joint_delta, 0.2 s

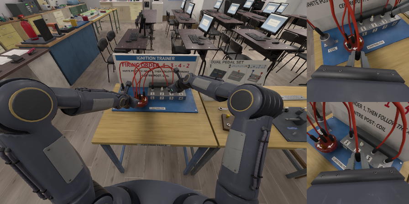R joints -10 45 0 73 12 25 126, 699 -49 968, 58 45 -68, 70 -70 13, 16. L joints -22 21 -20 113 -20 2 174, 565 163 961, 71 -19 -68, -36 -93 -12, 16. Torso joints 453. Base. Head 5 45. Camera 54 7 1469, 70 6 -71, 8 -100 0

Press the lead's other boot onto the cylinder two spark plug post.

R538558562445551427482484 L467559466491599374492484 B500500500
